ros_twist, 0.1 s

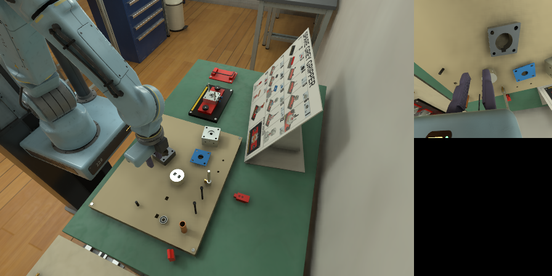R 431 -21 79, 0 0 -100, 19 98 0, 24. Base. Camera 712 -303 602, -26 58 -77, 92 38 -2

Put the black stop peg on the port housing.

twist: {linear: {x: -0.005, y: -0.235, z: -0.012}, angular: {x: 0.05, y: 0.00, z: -0.12}}
gripper: {position: 0.024}
cmd_vel: {linear: {x: 0.000, y: 0.000}, angular: {z: 0.00}}
